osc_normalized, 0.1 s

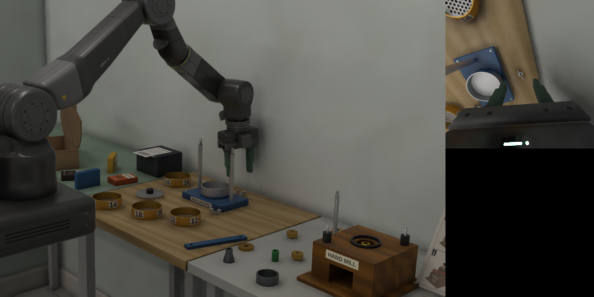R 723 -13 78, 8 -2 -100, 98 -20 8, 56. Base. Camera -674 -1419 658, 66 70 -25, 73 -68 3

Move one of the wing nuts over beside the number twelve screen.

[0.014, -0.003, -0.060, 0.002, -0.001, 0.047, 0.50, 0.000, 0.000, 0.000]
